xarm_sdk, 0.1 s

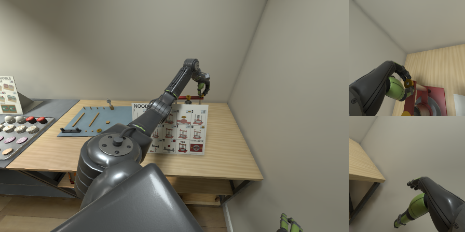R 367 -135 72, 58 0 -81, 81 -2 58, 96, tips 15 -12 123, 21 106 124, 4 106 125, -13 107 122, -28 104 102. L 622 463 237, -1 0 -100, -100 9 1, 20, tips 19 -29 124, 24 -64 125, 6 -65 125, -10 -40 64, -21 -39 57. Base. Head 51 43. Camera 73 66 645, 46 57 -68, 78 -63 0
right.set_servo_cartesian([366.8, -134.6, 71.7, 144.3, -0.4, 89.2])
right.set_gripper_position(850)
right.move_thumb(14.9, -12.1, 123.0)
right.move_index(21.1, 105.7, 124.2)
right.move_middle(3.9, 106.4, 125.3)
right.move_ring(-12.5, 106.7, 121.6)
right.move_little(-28.1, 104.4, 102.2)
left.set_servo_cartesian([621.5, 463.0, 237.4, 179.2, -0.1, -95.3])
left.set_gripper_position(180)
left.move_thumb(18.5, -29.0, 124.1)
left.move_index(23.7, -63.8, 124.8)
left.move_middle(6.5, -65.0, 124.6)
left.move_ring(-9.7, -39.9, 63.7)
left.move_little(-20.8, -39.2, 56.9)
base.move(0.0, 0.0, 0.0)
head.move(51.3, 42.5)

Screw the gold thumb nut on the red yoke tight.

right.set_servo_cartesian([368.1, -134.6, 71.4, 144.3, -0.4, 89.2])
right.move_thumb(14.9, -12.0, 123.1)
right.move_index(21.1, 105.6, 124.3)
right.move_ring(-12.6, 106.7, 121.6)
left.set_servo_cartesian([622.6, 464.4, 237.9, 179.6, -0.4, -97.7])
left.set_gripper_position(252)
left.move_thumb(14.8, -24.5, 124.1)
left.move_index(23.6, -69.5, 124.9)
left.move_middle(6.5, -69.6, 124.7)
left.move_ring(-9.7, -39.9, 65.2)
left.move_little(-20.9, -39.2, 58.4)
base.move(0.0, 0.1, 0.0)
head.move(51.1, 42.4)
